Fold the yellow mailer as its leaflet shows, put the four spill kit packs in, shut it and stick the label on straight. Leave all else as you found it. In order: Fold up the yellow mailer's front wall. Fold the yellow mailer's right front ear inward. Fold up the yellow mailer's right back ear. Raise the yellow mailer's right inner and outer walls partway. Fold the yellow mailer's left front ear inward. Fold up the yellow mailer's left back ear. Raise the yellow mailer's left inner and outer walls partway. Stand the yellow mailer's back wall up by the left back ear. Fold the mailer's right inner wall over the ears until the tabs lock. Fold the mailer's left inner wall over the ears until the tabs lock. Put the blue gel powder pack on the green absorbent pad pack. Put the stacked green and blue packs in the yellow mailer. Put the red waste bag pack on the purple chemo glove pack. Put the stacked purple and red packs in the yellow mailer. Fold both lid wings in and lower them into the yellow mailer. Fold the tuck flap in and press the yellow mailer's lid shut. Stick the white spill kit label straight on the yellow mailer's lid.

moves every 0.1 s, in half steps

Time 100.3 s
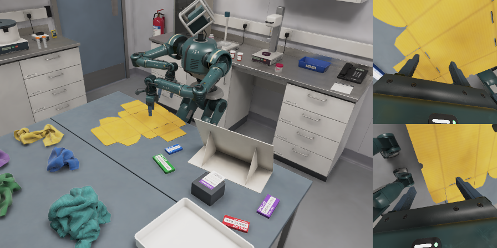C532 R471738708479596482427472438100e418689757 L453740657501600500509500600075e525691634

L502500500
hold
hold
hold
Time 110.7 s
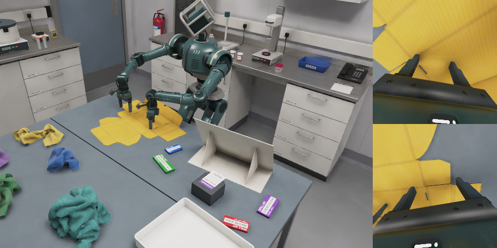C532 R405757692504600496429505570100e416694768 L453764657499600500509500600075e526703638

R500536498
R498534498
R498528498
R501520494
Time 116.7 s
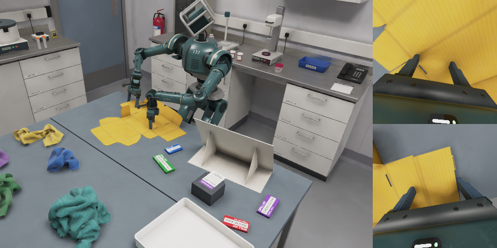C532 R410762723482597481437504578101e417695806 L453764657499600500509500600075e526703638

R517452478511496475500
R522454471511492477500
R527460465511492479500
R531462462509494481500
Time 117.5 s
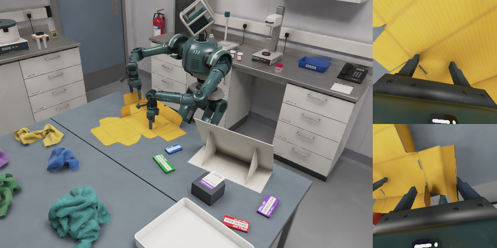C532 R421740710509599489436514575091e413691791 L453764657499600500509500600075e526703638

R525468465493500493500e496490481
R525474467493500493485e499496480
R525480467
R525484463500500500485
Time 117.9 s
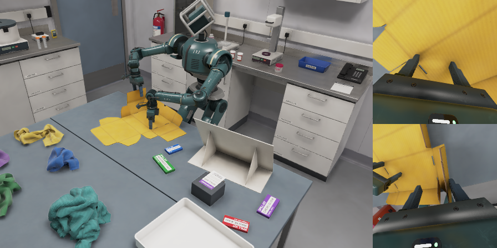C532 R427734704513598485437520575067e412689786 L453764657499600500509500600075e526703638

R527490461
R529496462502500500492
R534504454502500500500
R535502452
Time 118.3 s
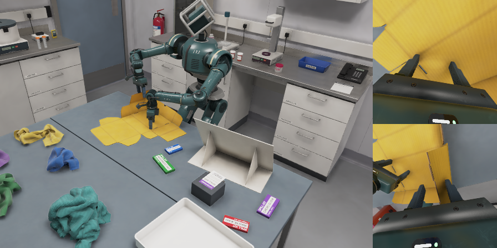C532 R434732695512598486437518575050e413689776 L453764657499600500509500600075e526703638

R513468480495500495500
R488434511487498490510
R479436519487486494500
R486456510492474501500
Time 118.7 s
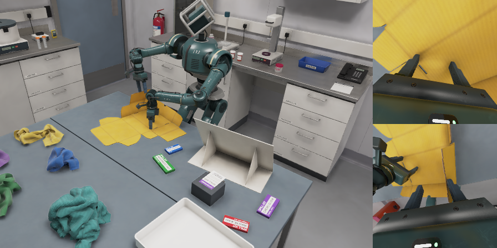C532 R435721695516597480434526571060e412687777 L453764657499600500509500600075e526703638

R494478501497480504500
R496496499500492502500
hold
hold
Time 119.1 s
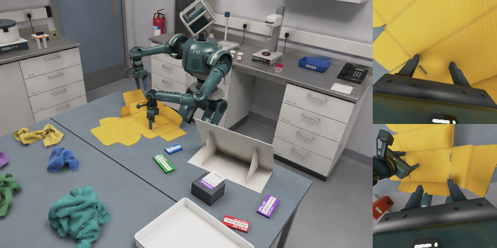C532 R434718695516597480427525564060e412685778 L453764657499600500509500600075e526703638

R501520496502486502515
R503538494503470505500
R503546494503464506500
R501546494503464508500e504508486 L504524503
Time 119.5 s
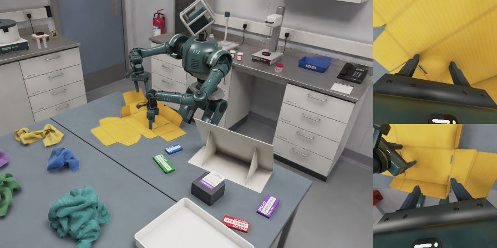C532 R435725695516597485416522550075e413687776 L453764657499600500509500600075e526703638

R503544494501464508500e504506486 L504488503500498498500
R503542494501464508500e504508488 L504444503502494500500
R504542499503464508500 L500404500502492502500
R506540499503464508500 L506396503502492502500e501454480
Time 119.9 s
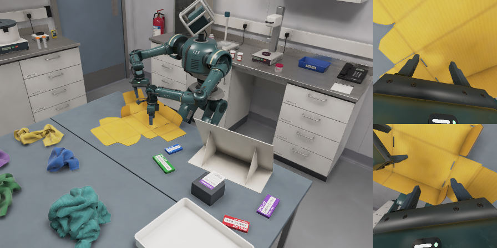C532 R435733694514598490406516529075e414689773 L454756658500600501506499600075e526699636

R506542497503464506500 L526412504500492500500
R505544497501464506500 L550432505500492500500
R506544497501466508500 L576462508502492500500
R506542497501466508500 L593488511502492500500
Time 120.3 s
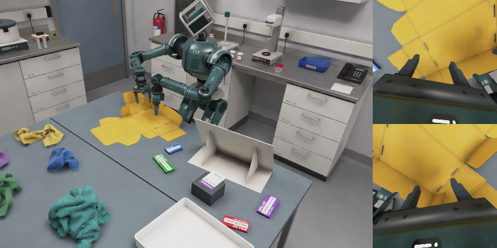C532 R437742693511599495401511502075e415692770 L461738659499600501500499600075e534693630

R505542497503464508500 L601500512502492500500
R505542497503464508500 L601502514502492500500
R505542497501466508500 L601502514502492500500
R506544497501466506500 L603502514502492498500
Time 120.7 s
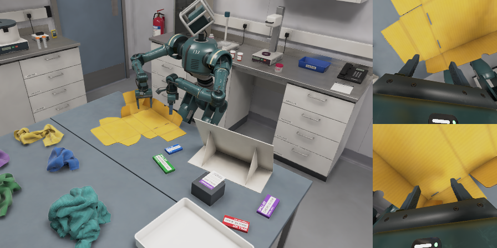C532 R438752692504600499404504472075e417694766 L486738662497600502493498600075e554694626

R506554497503470506500 L603502514502492498500
R506560497501478506500 L595510511502492500500e595480497
R506556497500488502500e509516491 L570540505502494500500
R502544500 L542572500502494498500
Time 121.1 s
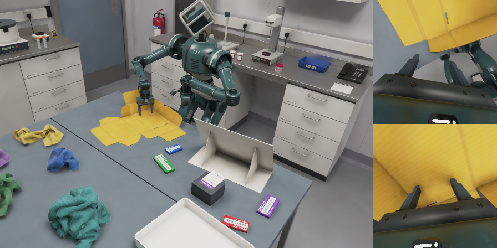C532 R440763692501600500410501457075e419698764 L504739664497600503488497599075e573691626

R500532500 L515592494502492498500
R500532502502500498500 L494596483502492500500
L481564463502492500500
L471526444500492500500
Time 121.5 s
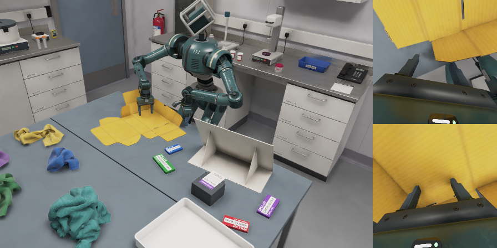C532 R439763691500600499410500456075e419698764 L506758661497600504481495598075e577696628

L454504439500492500500
L437498447500490500500
L426498464500488500500
L420500483500488498500
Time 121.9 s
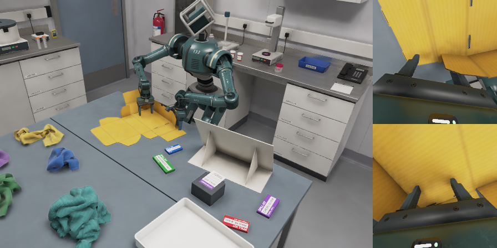C532 R439763691500600500410500456075e419698764 L494759650496600504474495596075e569698627

L418502509500486498500
L425502532500486500500
L442502553502484500500
L463502568502482500500e446516515
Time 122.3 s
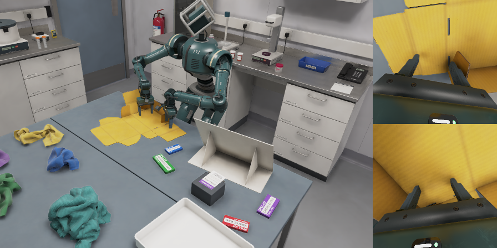C532 R439763691500600500410500456075e419698764 L479759656497600504464495593075e552703630

L486504577500482500500
L502504573500482498500
L508506545502488498500
L502498512
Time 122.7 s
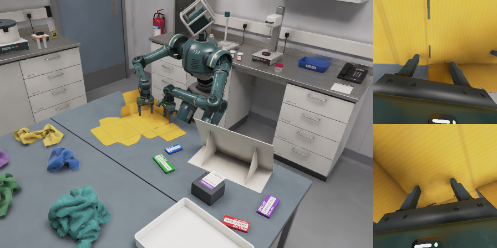C532 R439763691500600499410500456075e419698764 L479759671497600504453495588075e547707632

L492462485502496500500
L486426470500496500525
L481412463500494498500
L474418456502494498500
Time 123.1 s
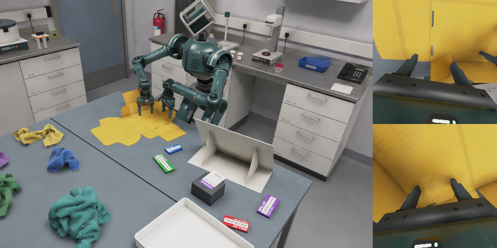C532 R439763691500600500410500456075e419698764 L477748667496600503451495587081e545701630

L459444442502494500500
L447470430500494500500
L442496425500494498500
L442518423500494498500
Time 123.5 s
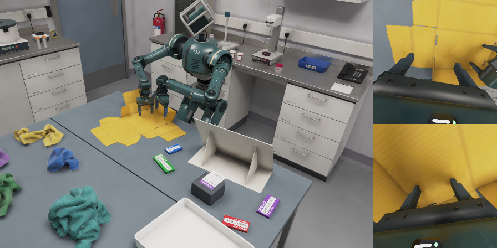C532 R439763691500600499410500456075e419698764 L466737652497600504446495584100e539696630

L451546429500494500500
L460568436500496500500e481506509
L467582443500496500500
L473580450
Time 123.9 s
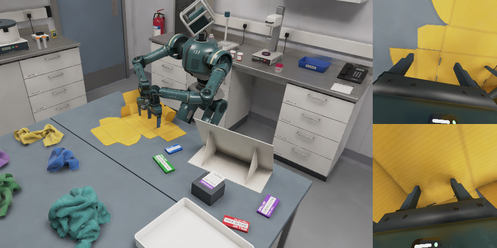C532 R439763691500600500410500456075e419698764 L458750638497600505443494582100e534697632

L484554470
L494524487
hold
hold
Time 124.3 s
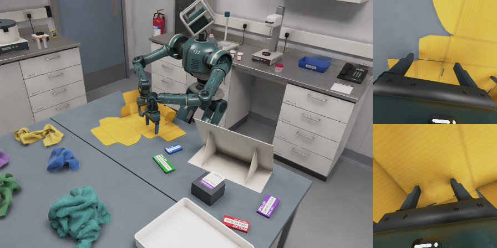C532 R439763691500600500410500456075e419698764 L456756635497600504443495582100e532699633

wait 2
L496504497
L496506497
L496506497
hold
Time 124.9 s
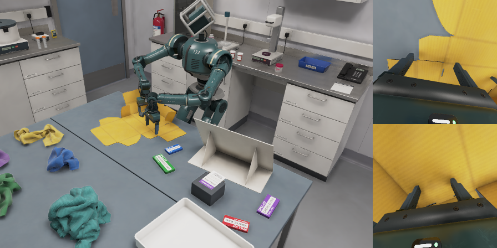C532 R439763691500600500410500456075e419698764 L456757634497600504443495582100e532699634

hold
L498526498
L496548499
L496544501
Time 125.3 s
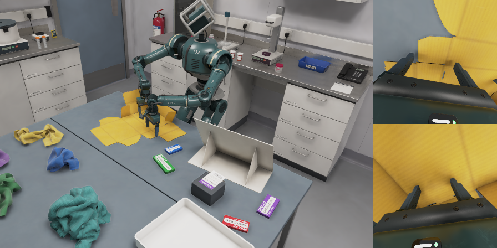C532 R439763691500600499410500456075e419698764 L456760634497600504443495582100e532701635

L494526501
L489512505
L486506510498500502500
L488504511492502513500
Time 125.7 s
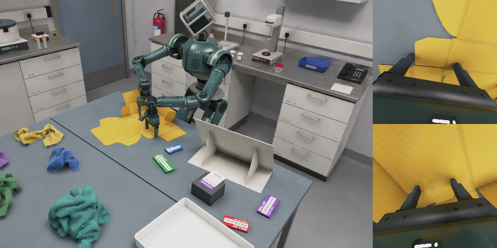C532 R439763691500600500410500456075e419698764 L455764635497600503442496582100e531702636

L493500507487504524500
L493498505482502532500
L489496505482496530500
L486496502491484519500
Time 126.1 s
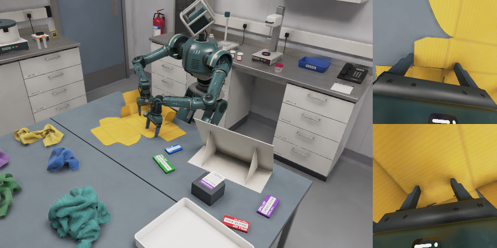C532 R439763691500600500410500456075e419698764 L454763636478597488442497582101e540705633

L482494500501474508500
L481478506508482499500
L482458514513496494500
L477454523520504487500
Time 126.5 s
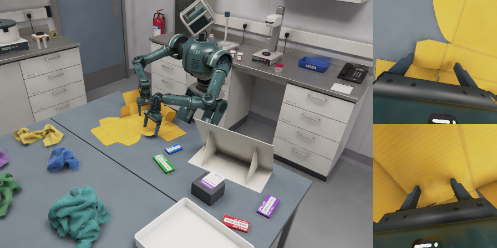C532 R439763691500600500410500456075e419698764 L452758635480597488432495574101e538703633

L474460531525508481490
L471468534525508481500
L474474531521506483483
L476482529512504489500e460480515
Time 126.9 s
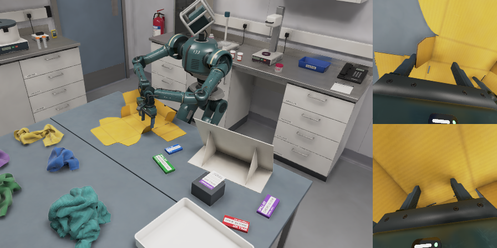C532 R439763691500600499410500456075e419698764 L448750642494600504435493576082e526699637

L474488527506502499486
L474496525506500503500
L477502523507500505485
L479508519509500509500
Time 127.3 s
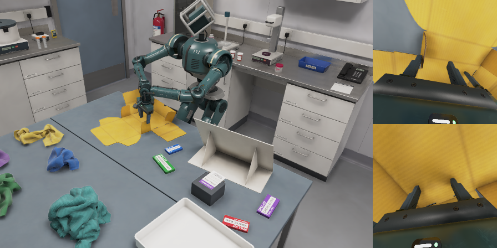C532 R439763691500600500410500456075e419698764 L443748647494599508436490576064e521698639

L479512517513500512491
L477522521515500512500
L474532525516500512500
L477542523518500515500
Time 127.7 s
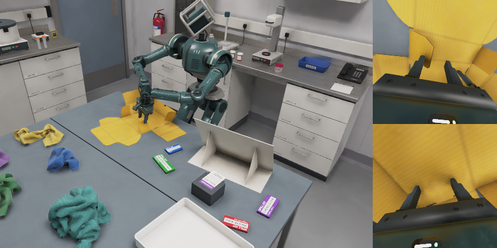C532 R439763691500600500410500456075e419698764 L439751652485597517437477575050e522702641

L479546517518498515500
L486538510513500512500
L496520501
L519480491498502498500
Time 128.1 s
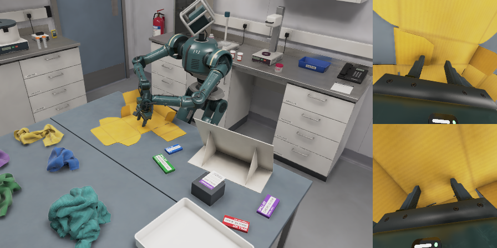C532 R439763691500600500410500456075e419698764 L436759656476593528440464571050e524707643

L545448482493502493500
L570454489489502490500
L585480499489504490540e564490462
L590500488489504488540
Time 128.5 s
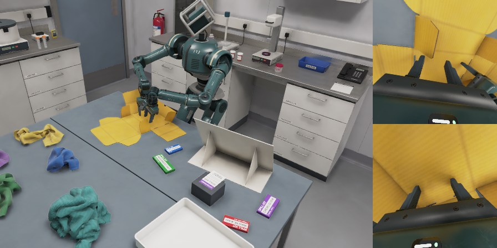C532 R439763691500600499410500456075e419698764 L450750654482596521440472575053e535704635

L589510468489504488540
L582518449489504488538
L575520438489504490500
L577520440489504490500
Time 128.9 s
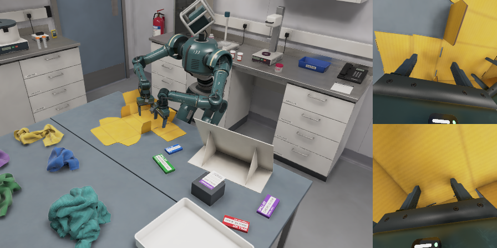C532 R439763691500600499410500456075e419698764 L469752645489599513440483579089e549703630

L582520449489504490500
L587520455489504488500
L582518463491504489500
L550512476495502493500
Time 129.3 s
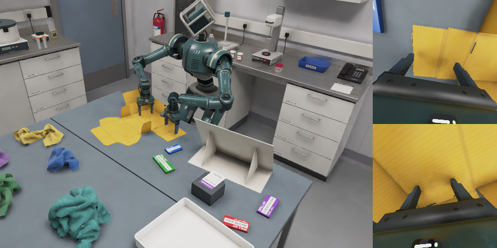C532 R439763691500600500410500456075e419698764 L487756635496600505442493581100e564700628

hold
hold
hold
L496528499
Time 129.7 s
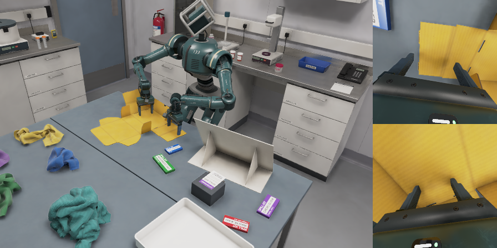C532 R439763691500600499410500456075e419698764 L489756634497600504442495581100e566699628

L496550501
L495544503e497508504
L491524505
L487510506
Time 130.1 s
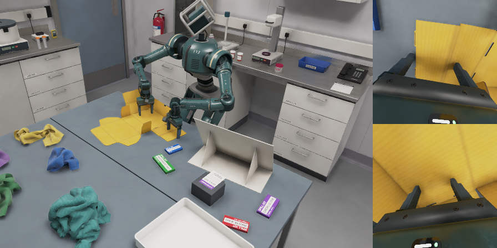C532 R439763691500600499410500456075e419698764 L489764635497600504442495581100e565701628

L486506512498502502500
L488502511492504513500
L491498509486504526500
L491496509482502532500
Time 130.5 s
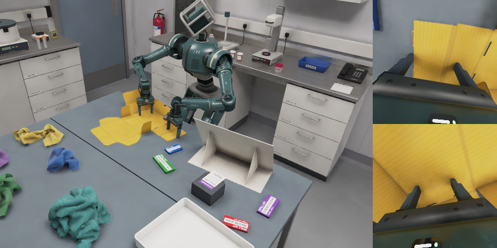C532 R439763691500600500410500456075e419698764 L488764636489599496443497582101e568702629

L489496507482498530500
L485496504491484519500
L480494501501474508500
L481480506513484496500
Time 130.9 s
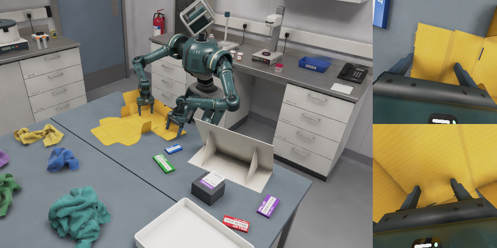C532 R439763691500600500410500456075e419698764 L487763635477596484434497575101e573702630

L482460514522498487500
L479452523524504485500
L474456529520506487500
L471464534518508486500
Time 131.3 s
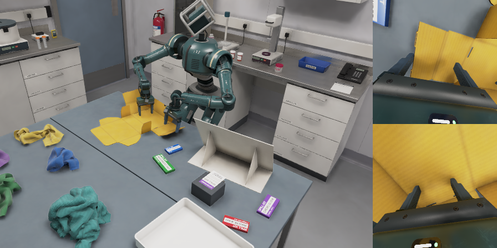C532 R439763691500600500410500456075e419698764 L484753638489599497434495575100e565700628

L469466536518506486500
L464454540517504496500
L462442541515502506491
L464446540513500510500
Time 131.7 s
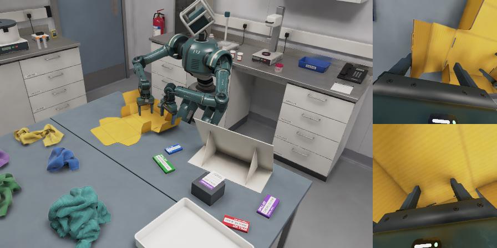C532 R439763691500600499410500456075e419698764 L478743646493599508436489576096e555699628

L467458534511500508483
L470470530509500505500
L470476526507500505485
L470482530e471494502
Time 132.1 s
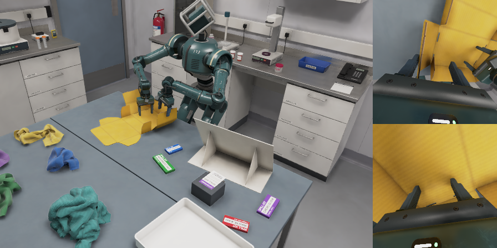C532 R439763691500600500410500456075e419698764 L472735653488598515436481575071e550699628

L469486532500500500484
L467490534
L465496536500500498492
L460504541498500498500
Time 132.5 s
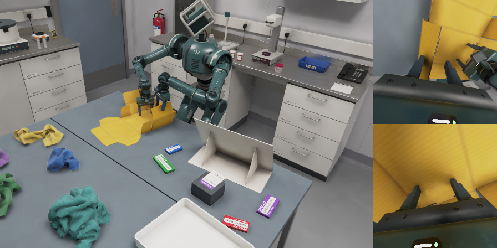C532 R439763691500600500410500456075e419698764 L465732661488598514436482575051e540698630

L458502543
L481468518507500505500
L506436483513502512500
L513442467507516509500
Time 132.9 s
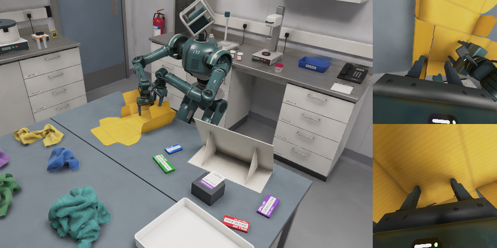C532 R439763691500600499410500456075e419698764 L462725665485597518438477575050e537696631

L503464466500530502500
L494478467494536499500
L493484465494538499500
L487490464494538501500
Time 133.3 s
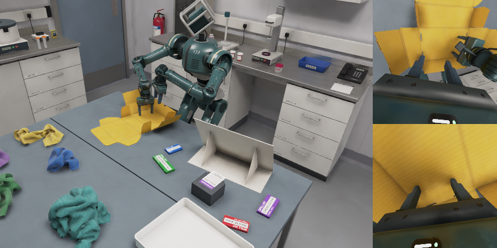C532 R439763691500600499410500456075e419698764 L462719659487597519456478587050e536692629

L481496463494536501500
L479502465492536499500
L476506466492538499500
L474508466492538501500
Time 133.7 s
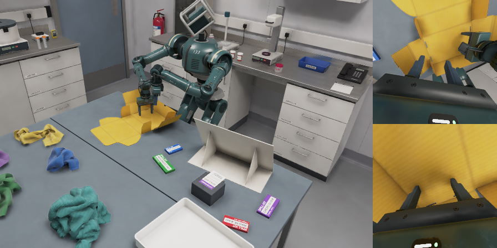C532 R439763691500600499410500456075e419698764 L458717651493598516485483597050e532688630

L472510466494536501500
L472514466494536501500
L474518470492538501540
L477524473492538501540
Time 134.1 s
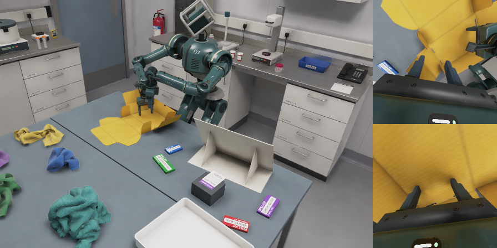C532 R439763691500600499410500456075e419698764 L454720645496599514510487599050e527686632

L479528475492536501540
L483534477492536499539
L484538482494538501500
L487540488494538501500
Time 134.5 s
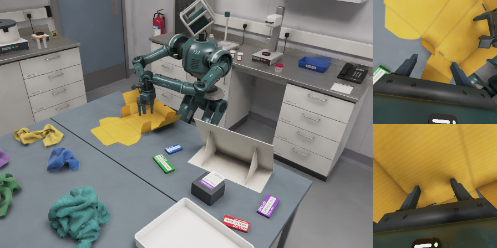C532 R439763691500600499410500456075e419698764 L450725641499600509537492593084e524686634

L493542491492536501500e498504502
L493542491492536501500
L493542491494536499500
L493542493494538499500
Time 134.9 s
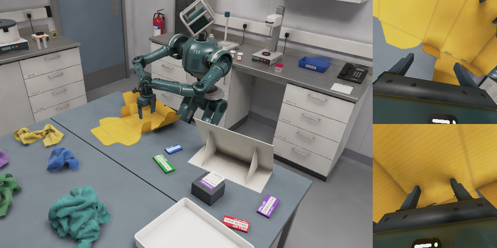C532 R439763691500600499410500456075e419698764 L448735639500600503564498577100e523688634

L493538493494534501500
L497526495496520499500
hold
L496504497500502500500
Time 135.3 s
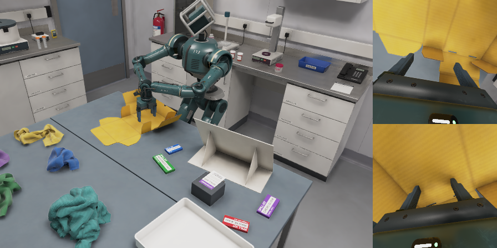C532 R439763691500600499410500456075e419698764 L448740638501600500576500565100e523689635

hold
hold
L498536498
L499570496
